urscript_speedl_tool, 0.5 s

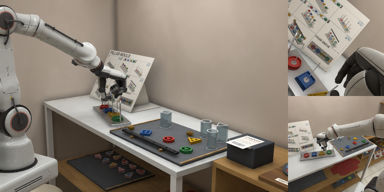R -141 458 1793, 11 99 10, 71 -15 68, 8, tips 24 46 154, 25 88 157, 9 61 104, -14 58 93, -30 56 84. Base. Camera 1350, 0 24 97, 100 0 0

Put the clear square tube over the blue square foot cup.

speedl(in_tool([0.000, 0.013, -0.086, 0.00, 0.00, 0.00]), a=5)
rq_move(240)
set_thumb([0.000, 0.000, 0.000])
set_index([0.000, 0.000, 0.000])
set_middle([0.000, 0.000, 0.000])
set_ring([0.000, -0.002, 0.000])
set_little([0.000, 0.000, 0.000])
set_base([0.000, 0.000, 0.000])
